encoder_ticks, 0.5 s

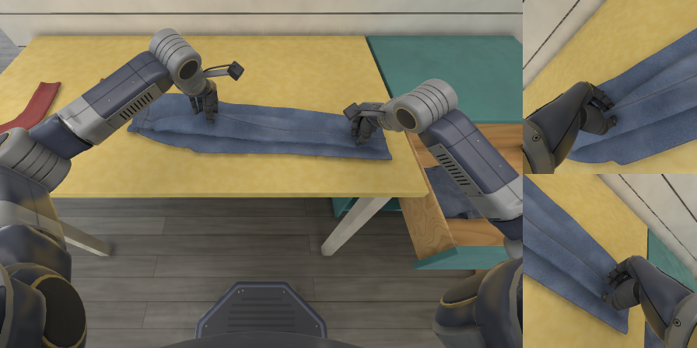R joints 62 61 -78 105 42 -78 36, 519 -254 829, 0 0 -100, 100 -1 0, 15, tips 15 32 124, 21 62 125, 4 61 125, -13 62 122, -28 64 109. L joints 32 74 -75 83 52 -83 46, 577 134 841, -17 0 -99, -99 0 17, 9, tips 15 -37 123, 21 -60 125, 4 -61 125, -13 -56 122, -27 -58 109. Torso joints 466. Base. Head 0 58. Camera 103 0 1313, 53 0 -85, 0 -100 0
2754,2742,1160,3247,2529,1166,2453,15,15,32,124,21,62,125,4,61,125,-13,62,122,-28,64,109,2411,2888,1189,2994,2642,1106,2574,9,15,-37,123,21,-60,125,4,-61,125,-13,-56,122,-27,-58,109,466,0,0,2048,2048,2708

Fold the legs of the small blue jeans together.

2743,2747,1167,3237,2533,1166,2452,21,15,29,124,21,65,125,4,65,125,-13,65,122,-28,68,109,2411,2888,1189,2994,2642,1106,2574,0,17,-55,117,20,-51,122,4,-56,124,-13,-56,122,-28,-58,109,466,0,0,2048,2047,2707
